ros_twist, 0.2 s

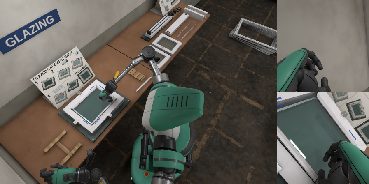R 456 -253 78, -28 7 -96, 93 -24 -29, 11, tips 17 29 106, 18 65 108, 6 44 74, -10 40 66, -21 39 59. L 603 292 393, 89 -24 -40, -46 -51 -73, 11, tips 17 -29 106, 18 -65 107, 6 -44 74, -10 -40 66, -21 -39 60. Base. Camera 226 404 1263, 0 -55 -84, -100 -8 5

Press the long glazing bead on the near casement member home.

right_twist: {linear: {x: 0.017, y: 0.101, z: -0.003}, angular: {x: 0.00, y: -0.04, z: -0.63}}
right_gripper: {position: 0.011}
right_thumb: {thumb_x: 0.000, thumb_y: 0.000, thumb_z: 0.000}
right_index: {index_x: 0.000, index_y: 0.000, index_z: 0.000}
right_middle: {middle_x: 0.000, middle_y: 0.000, middle_z: 0.000}
right_ring: {ring_x: 0.000, ring_y: 0.000, ring_z: 0.000}
right_little: {little_x: 0.000, little_y: 0.000, little_z: 0.000}
left_twist: {linear: {x: 0.000, y: 0.000, z: 0.000}, angular: {x: 0.00, y: 0.00, z: 0.00}}
left_gripper: {position: 0.011}
left_thumb: {thumb_x: 0.000, thumb_y: 0.000, thumb_z: 0.000}
left_index: {index_x: 0.000, index_y: 0.000, index_z: 0.000}
left_middle: {middle_x: 0.000, middle_y: 0.000, middle_z: 0.000}
left_ring: {ring_x: 0.000, ring_y: 0.000, ring_z: 0.000}
left_little: {little_x: 0.000, little_y: 0.000, little_z: 0.000}
cmd_vel: {linear: {x: 0.001, y: 0.001}, angular: {z: 0.00}}
